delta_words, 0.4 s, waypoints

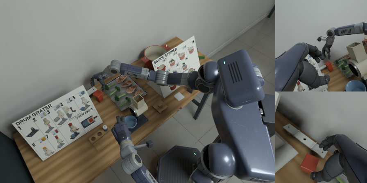R -285 1035 791, -17 95 -26, -83 0 55, 70, tips 15 4 125, 23 89 126, 6 89 125, -10 40 66, -22 39 59. L -81 898 441, -6 75 66, 41 62 -66, 44, tips 15 -17 124, 24 -76 125, 6 -76 125, -10 -40 66, -22 -39 60. Base. Camera 1173, -1 81 59, 100 1 0

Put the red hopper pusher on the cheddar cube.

R right 0 tipaway 0 close 1t500500500i500500500m500500500r500500500l501500500 L right 1 up 1 near 2 cw 1 close 1t500500500i500500500r500500500l500500500 B500500500
